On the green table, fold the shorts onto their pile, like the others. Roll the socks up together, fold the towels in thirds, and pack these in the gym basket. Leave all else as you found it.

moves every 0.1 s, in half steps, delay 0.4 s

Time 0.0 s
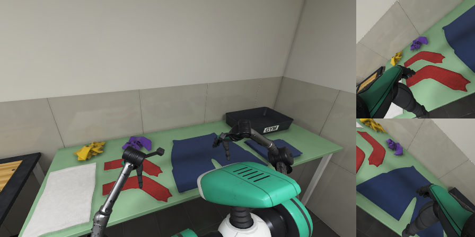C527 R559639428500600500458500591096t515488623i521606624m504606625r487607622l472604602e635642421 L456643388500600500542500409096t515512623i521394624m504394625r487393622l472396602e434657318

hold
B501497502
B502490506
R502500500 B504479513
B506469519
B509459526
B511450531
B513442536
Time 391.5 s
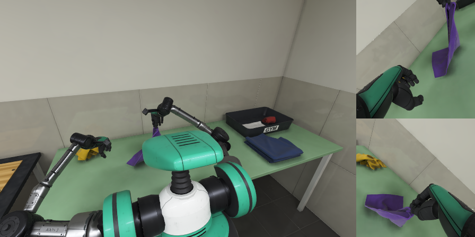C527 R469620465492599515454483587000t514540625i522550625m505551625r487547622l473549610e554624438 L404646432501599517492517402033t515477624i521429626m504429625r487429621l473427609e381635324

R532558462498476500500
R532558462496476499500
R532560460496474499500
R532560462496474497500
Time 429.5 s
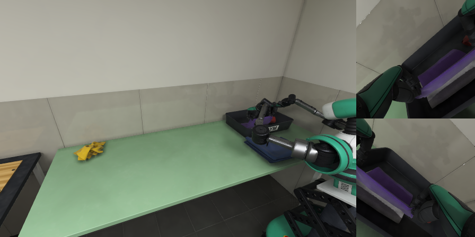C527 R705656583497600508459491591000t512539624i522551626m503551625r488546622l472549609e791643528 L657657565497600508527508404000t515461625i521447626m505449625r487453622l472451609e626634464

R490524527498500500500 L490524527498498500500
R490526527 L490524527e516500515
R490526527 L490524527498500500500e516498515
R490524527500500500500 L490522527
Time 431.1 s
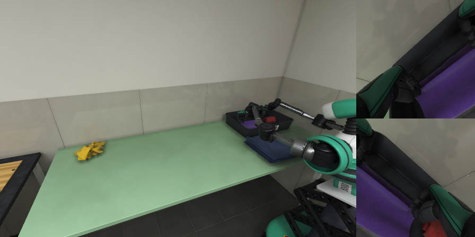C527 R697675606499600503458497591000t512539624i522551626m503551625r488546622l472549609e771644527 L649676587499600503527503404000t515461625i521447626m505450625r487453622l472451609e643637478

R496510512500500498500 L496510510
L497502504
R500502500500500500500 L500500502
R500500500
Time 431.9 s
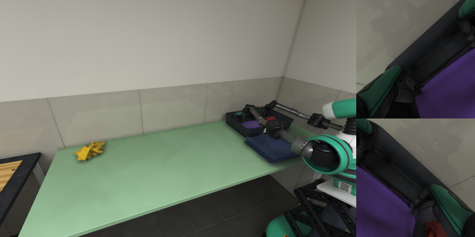C527 R694682612500600501459499591000t512539624i522551626m503551625r488546622l472549609e759641525 L646682593500600501527501404000t515461625i521447626m505450625r487453622l472451609e658636485

Rt503492500i499512500m501514500r499517501l499516501 L500500502t500508499i499490499m500489500r499485501l499482501
R500498502t502485501i500519500r500518500l500517500 Lt499517500i499485500m501486500r500483500l500480500
R500496502t503483501i499520498m500514501r501512500 L500498502t500519501i499484500m500484501r501490499l501489499
R498496502t501489501i500512499r501508499l501507499 L500496502t500511500i500491500m500490500r501491499l501494499
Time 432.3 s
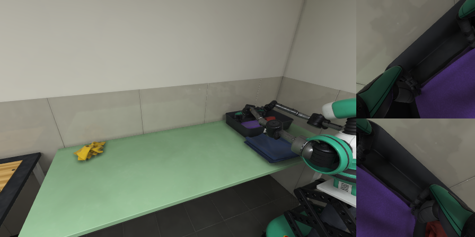C527 R694682612500600501459499591000t512539624i522550626m504552625r488548622l472550609e759641525 L646682594500600501527501404000t516460625i522447626m504449625r487452622l472450609e658636485

R498494500t500497500i500503500m500504500l501505499 L502494502t500503500i500498500m500496500l501497499
R500492500 L500492500r500497500
R500488500 L502488500l500499500
R500486500 L498484500t500499500
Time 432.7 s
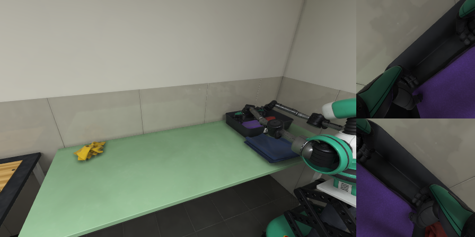C527 R694682613500600501459499591029t515524624i521570625m504568625r488567622l472568610e758640525 L646682594500600501527501404030t515476624i521430625m504431625r487434621l472431610e660635485

R500476498 L502474498502498500500
R503464494502500502500 L501464494
R504446486506500503500 L500450486504498501500
R507434479508500503500e554496516 L501434478508500501500
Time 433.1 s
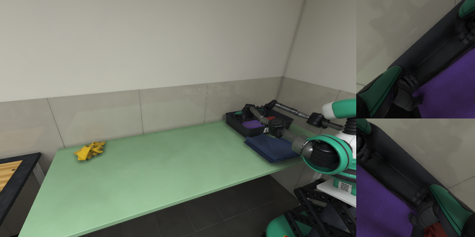C527 R694680613500600501459499591032t515523624i521570625m504570625r488570621l473573609e757639524 L646680594500600501527501404032t515477624i521430626m504430625r487430621l473428609e662634486

R511428469508500503500 L501428466510500504500
R512430459508500503500 L502430458508500503500e426488458
R514436452508500503500 L504436450508502501500e430486457
R518442446508498503500 L503442444508504501500
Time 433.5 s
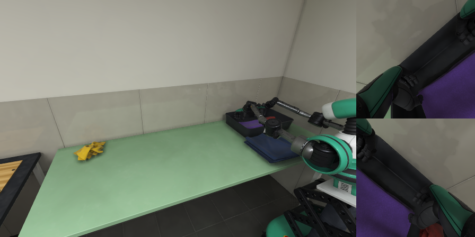C527 R694672612498600504459496591032t515523624i521570625m504570625r488570621l473573609e761639526 L646672593499600504529504404032t515476624i521430626m504430625r487430621l473428609e656633484

R519452440506496503500 L502452436506506501500
R522460435504496503500 L503460430506506501500
R523464433504496503500 L505462428506508501500
R522466435504496503500 L505466430504508501500
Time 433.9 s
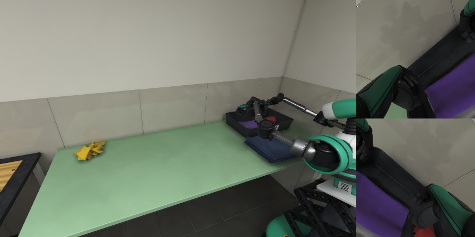C527 R697659604496599510459489591032t515523624i521570625m504570625r488570621l473573609e773638528 L647659585497599510528511405031t515476624i521430626m504430625r487430621l473428609e639632476

R516474450504498503500 L504474446502506500500
R511486469 L503484466
R504494486 L500494486
R503498496498498500500
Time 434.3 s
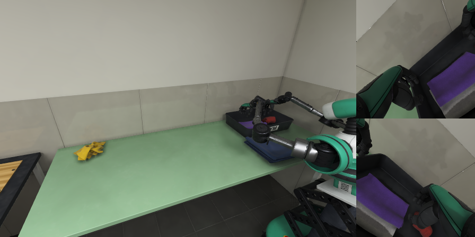C527 R701650591493599515457484589032t515523624i521570625m504570625r488570621l473573609e785640529 L647650571496599516523517404031t515476624i521430626m504430625r487430621l473428609e627632465

R500498500
hold
hold
hold
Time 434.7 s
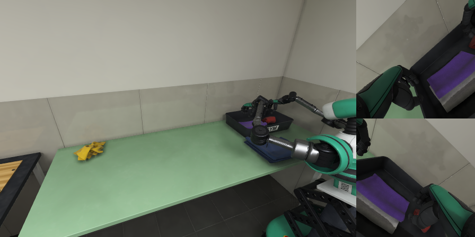C527 R703648585492598516457482588032t515523624i521570625m504570625r488570621l473573609e790640529 L648648565496599517522517404031t515476624i521430626m504430625r487430621l473428609e622632459

hold
B500502500
B500505500
B500509500
B500513500
B500517500
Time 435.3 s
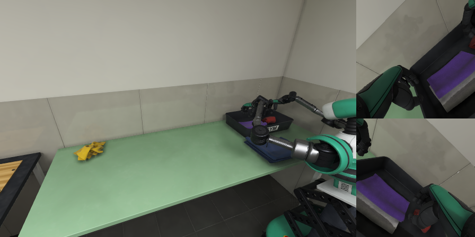C527 R703647585492598515456483588032t515523624i521570625m504570625r488570621l473573609e789640529 L647648565496599516521517404031t515476624i521430626m504430625r487430621l473428609e622632459

B500521500
B500525500
B500529499
B500532500
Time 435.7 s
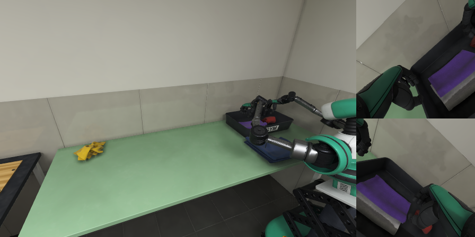C527 R700647584492598515456483588032t515523624i521570625m504570625r488570621l473573609e786640527 L645648564496599516521517404031t515476624i521430626m504430625r487430621l473428609e619632458

B500536500
B499539500
B499543499
B500546500
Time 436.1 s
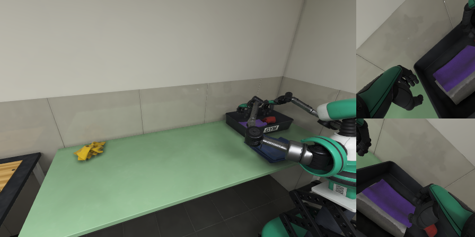C527 R691647580492598515456483588032t515523624i521570625m504570625r488570621l473573609e777640524 L636648560496599516521517404031t515476624i521430626m504430625r487430621l473428609e610632454

B500550500
L498500500 B500553500
B500556499
L500498498502500500500 B500558500
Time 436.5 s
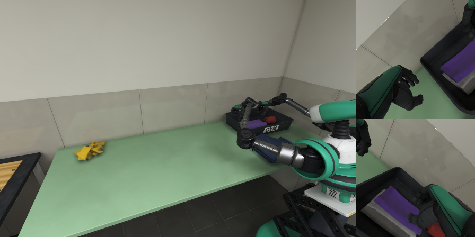C527 R677648574492599515456483588032t515523624i521570625m504570625r488570621l473573609e763640518 L621648554496599516521517404031t515476624i521430626m504430625r487430621l473428609e596632448

B499561500
B499563500
L498498498 B500566499
B500568500
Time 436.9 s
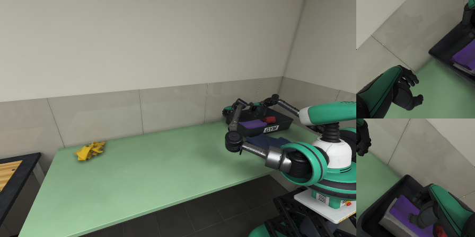C527 R657647567492598515456483588032t515523624i521570625m504570625r488570621l473573609e744640510 L602648546496599516521517404031t515476624i521430626m504430625r487430621l473428609e576632441

B500570499
B500571500
B500573500
B499575500
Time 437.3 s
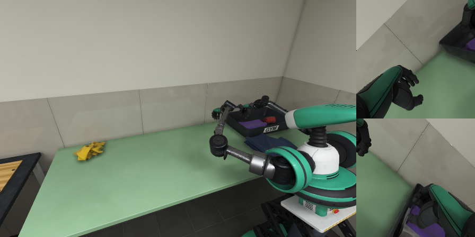C527 R634647557492598516456483588032t515523624i521570625m504570625r488570621l473573609e720640500 L579648537496598517521518404031t515476624i521430626m504430625r487430621l473428609e552632431

B499576499
B500577499
B500577500
B500578500
